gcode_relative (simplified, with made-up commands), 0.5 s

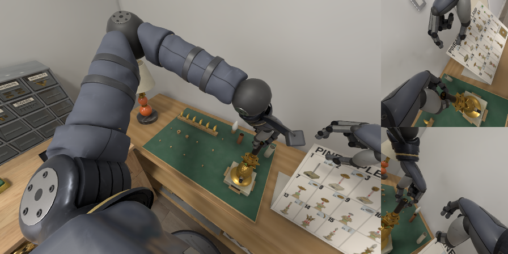R 503 -94 328, 36 35 -86, 61 61 50, 39, tips 15 20 124, 24 74 125, 6 75 125, -10 40 66, -22 39 60. L 456 43 268, 1 1 -100, -89 46 -1, 5, tips 11 -33 125, 20 -62 125, 7 -45 69, -10 -42 62, -22 -41 56. Base. Camera 113 51 612, 55 44 -71, 63 -78 0

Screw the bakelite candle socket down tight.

T1 G91 G1 X0.0 Y0.0 Z0.0 A0.0 B0.0 C0.0 S39.6
T2 G91 G1 X0.0 Y0.0 Z0.0 A0.0 B0.0 C0.0 S0.0
T2 M100 (thumb) -9.5 11.2 4.4
T2 M100 (index) 7.1 -9.8 4.7
